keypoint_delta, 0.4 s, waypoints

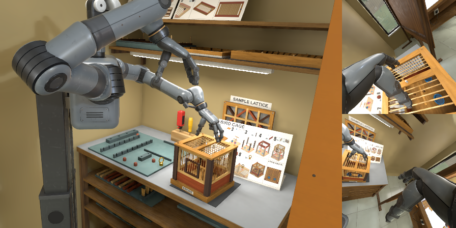R 21 147 875, 0 100 0, 98 0 21, 96, tips 17 -13 122, 29 106 123, 6 107 125, -18 107 121. L 211 487 1272, -1 100 -1, -83 0 55, 96, tips 17 13 122, 29 -106 124, 6 -106 124, -13 -40 67. Camera 1588, 2 29 96, 100 -6 0

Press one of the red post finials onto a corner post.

R500500500499500500499500500t500500500i500500500m500500500r500500500 L453489560543508461508490521t500481502i498520501m500520500r500500500
